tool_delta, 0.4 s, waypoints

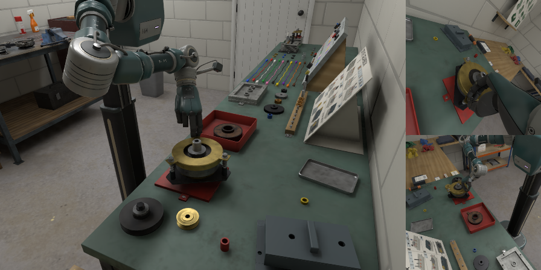R -32 415 730, 1 100 0, 13 0 -99, 5, tips 13 37 124, 24 55 125, 6 58 126, -10 43 56, -22 41 51. Base. Camera 534, -1 51 86, 100 2 0

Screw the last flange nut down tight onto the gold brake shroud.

R500501499500499524505t501497500i500504500m500503500r500500500l500500500 B500500500
